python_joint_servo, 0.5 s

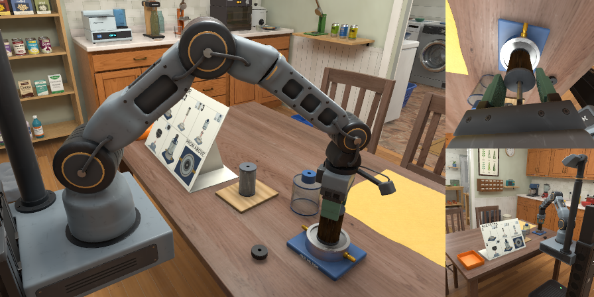R joints 27 42 86 0 53 -143, 529 -237 895, 0 0 -100, -90 -44 -1, 56. Torso joints 483. Base. Camera -29 -635 1358, 48 76 -45, 85 -53 0
arm.servo_j([0.471, 0.727, 1.492, 0.006, 0.920, -2.500])
arm.gripper.move(0.056)
torso.move(0.483)
base.move(0.000, 0.000, 0.000)

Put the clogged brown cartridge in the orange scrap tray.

arm.servo_j([0.470, 0.704, 1.489, 0.006, 0.946, -2.499])
arm.gripper.move(0.043)
